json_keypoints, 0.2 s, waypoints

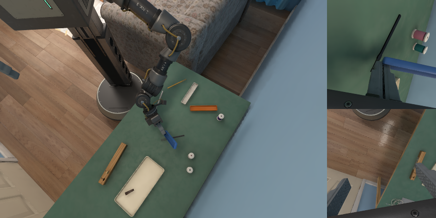R 457 22 1299, 0 0 -100, 0 100 0, 110. L 532 484 840, 63 42 -65, 55 36 76, 1. Camera 702 551 1671, -34 -7 -94, -1 100 -7
{"right": {"points": [456.6, 21.8, 1418.7, 456.5, -43.3, 1298.7, 456.5, 86.7, 1298.6]}, "left": {"points": [456.5, 433.5, 917.7, 538.1, 487.3, 847.4, 526.8, 479.9, 831.7]}}

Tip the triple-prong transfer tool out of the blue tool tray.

{"right": {"points": [456.4, 21.8, 1418.8, 456.4, -43.3, 1298.9, 456.4, 86.7, 1298.8]}, "left": {"points": [458.2, 400.7, 920.5, 532.1, 463.6, 849.2, 527.9, 449.4, 835.3]}}
